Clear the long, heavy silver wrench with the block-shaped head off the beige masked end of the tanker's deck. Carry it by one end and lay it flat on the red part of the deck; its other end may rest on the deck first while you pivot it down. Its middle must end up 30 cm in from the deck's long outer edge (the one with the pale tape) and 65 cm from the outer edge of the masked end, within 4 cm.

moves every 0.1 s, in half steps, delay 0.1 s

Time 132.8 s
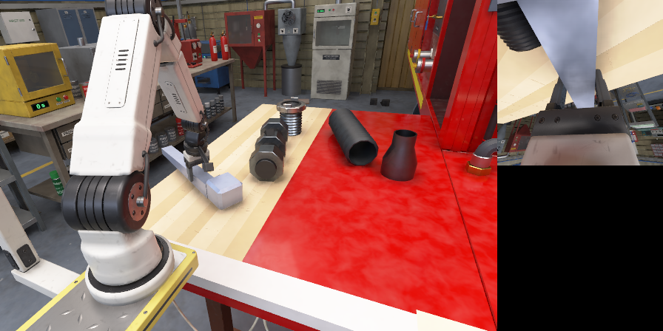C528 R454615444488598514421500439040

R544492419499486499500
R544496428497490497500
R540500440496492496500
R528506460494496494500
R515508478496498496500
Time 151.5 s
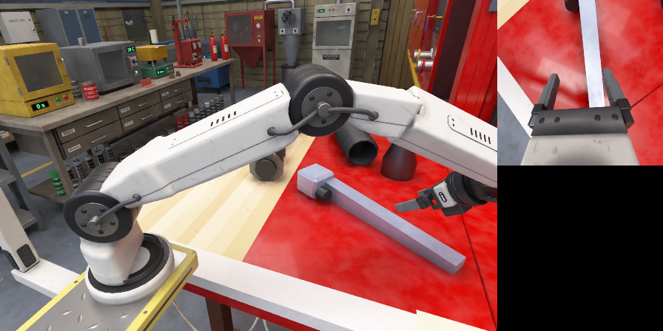C528 R578592373461568562584500553068

hold
hold
hold
hold
hold
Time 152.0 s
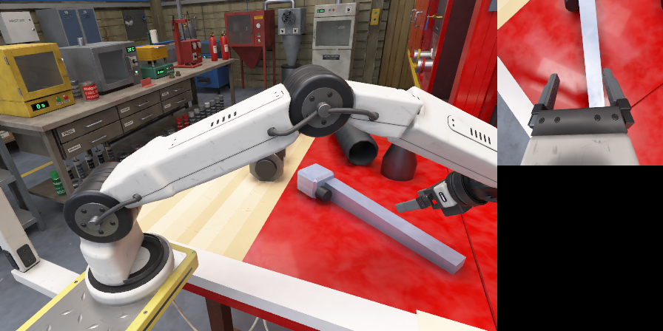C528 R578592373461568562584500554068

hold
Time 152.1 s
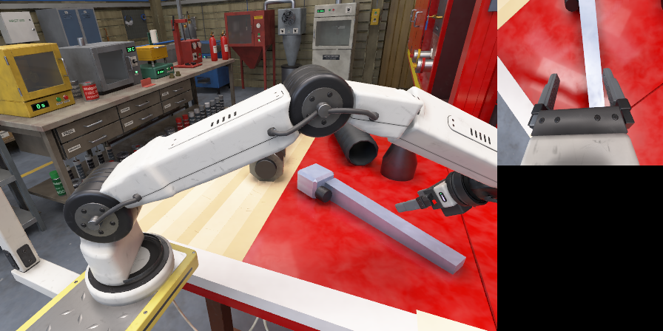C528 R578592373461568562584500554068

hold
hold
hold
hold
hold
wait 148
done
